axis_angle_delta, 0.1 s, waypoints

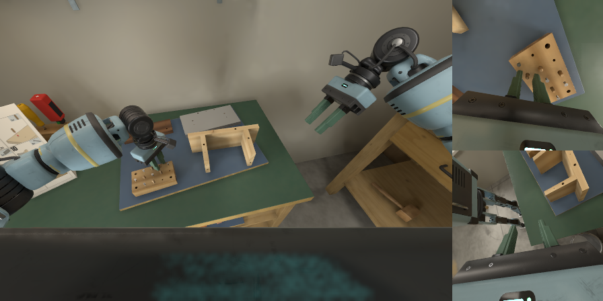R 450 -246 274, -24 56 -79, 97 11 -21, 45. L 464 251 65, 1 0 -100, -91 42 0, 22. Base. Head 0 50. Camera 96 0 583, 64 0 -77, 0 -100 0

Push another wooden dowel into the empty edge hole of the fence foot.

right position: 0.0 0.0 0.0; rotation: 0.93 0.26 -0.25 1.0
left position: 0.0 0.0 -0.4; rotation: -0.99 -0.11 -0.11 0.5
base: 0.0 0.0 0.0
